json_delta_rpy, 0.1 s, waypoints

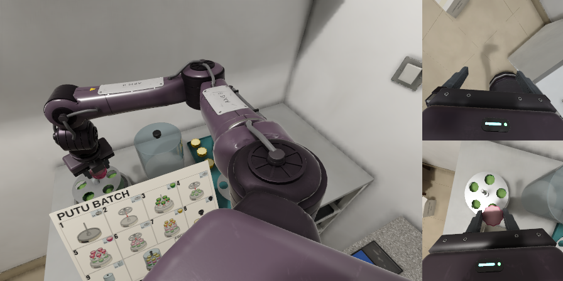R 572 -296 226, 31 -13 -94, -37 -93 0, 45. L 557 264 84, 10 0 -99, 0 -100 0, 110. Base. Head -66 45. Camera 90 -76 749, 28 -65 -70, -92 -40 0

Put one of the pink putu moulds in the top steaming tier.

{"right": {"position": {"x": 37.7, "y": 38.4, "z": -40.0}, "rotation": {"roll": -0.2, "pitch": -0.4, "yaw": -3.9}, "grip": 0.36}, "left": {"position": {"x": 0.0, "y": 0.2, "z": 0.0}, "rotation": {"roll": -0.3, "pitch": 0.4, "yaw": 0.0}}, "base": {"forward": -0.1, "left": -0.4, "turn_left": 0.0}, "head": {"pan": 0.7, "tilt": 0.2}}
